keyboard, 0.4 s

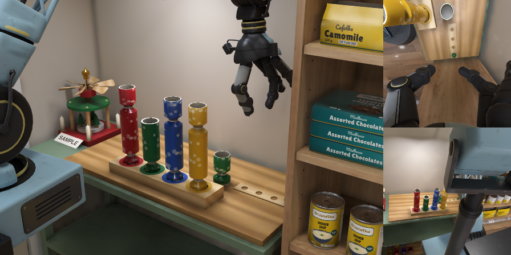R 164 427 1204, 9 99 -13, 75 2 66, 52, tips 0 -39 175, 30 124 157, 0 37 178, -30 124 157. Camera 717, 0 38 93, 100 1 0

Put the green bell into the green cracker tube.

> d57 f79 s23 q5 j1 x1
